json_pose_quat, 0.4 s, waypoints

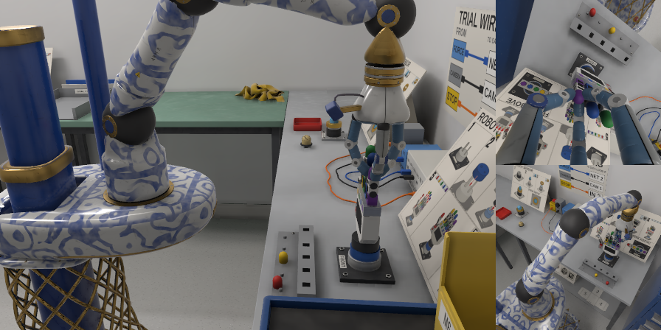R 544 -202 1020, -2 1 -100, 6 100 0, 11, tips 0 -14 146, 12 8 146, -11 7 145. Base. Camera 378 -903 1311, -7 93 -37, 100 6 -4
{"arm": {"position": [0.544, -0.202, 1.020], "rotation": [0.009, -0.032, -0.999, -0.002], "gripper": 0.011, "thumb": [0.000, -0.014, 0.146], "index": [0.012, 0.008, 0.146], "middle": [-0.011, 0.007, 0.145]}, "base": [0.000, 0.000, 0.000]}

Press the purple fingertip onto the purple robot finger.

{"arm": {"position": [0.544, -0.202, 1.024], "rotation": [0.010, -0.032, -0.999, -0.003], "gripper": 0.000, "thumb": [-0.001, 0.001, 0.138], "index": [-0.008, -0.004, 0.133], "middle": [0.007, -0.002, 0.135]}}
